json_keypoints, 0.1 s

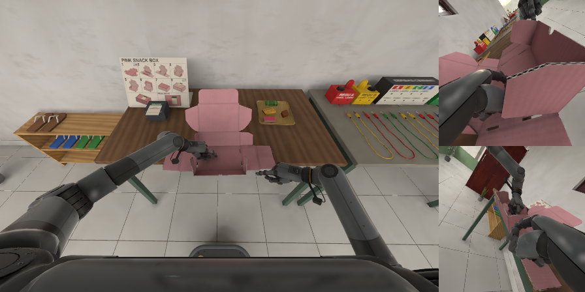R 422 -229 812, 17 35 -92, 41 83 39, 0, tips 35 77 95, 30 110 121, 6 40 65, -13 37 59. L 556 82 779, 5 -17 -98, -29 94 -17, 0, tips 35 -77 95, 30 -111 120, 6 -40 65, -13 -38 59. Base. Head 0 52. Camera 121 1 1425, 62 0 -78, 0 -100 0
{"right": {"points": [401.5, -270.8, 921.9, 418.4, -236.8, 807.6, 426.5, -220.3, 815.4], "thumb": [35.2, 77.4, 94.6], "index": [29.5, 110.2, 120.9], "middle": [5.6, 40.2, 65.0], "ring": [-13.0, 37.4, 59.1]}, "left": {"points": [550.3, 101.7, 897.2, 553.4, 91.2, 777.3, 559.2, 72.4, 780.8], "thumb": [35.2, -77.5, 94.7], "index": [29.6, -110.8, 119.6], "middle": [5.6, -40.1, 64.8], "ring": [-13.0, -37.6, 58.9]}, "base": [0.0, 0.0, 0.000], "head": [0.000, 0.899]}

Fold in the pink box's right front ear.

{"right": {"points": [405.0, -271.5, 919.5, 421.5, -237.4, 805.2, 429.6, -220.9, 813.1], "thumb": [35.2, 77.3, 94.6], "index": [29.8, 110.2, 121.0], "middle": [5.6, 40.1, 65.8], "ring": [-12.8, 37.4, 59.0]}, "left": {"points": [551.4, 96.0, 881.2, 552.0, 93.3, 760.8, 558.0, 74.3, 762.9], "thumb": [35.1, -77.5, 94.6], "index": [27.6, -95.8, 124.6], "middle": [5.6, -40.1, 64.7], "ring": [-12.8, -37.7, 58.9]}}
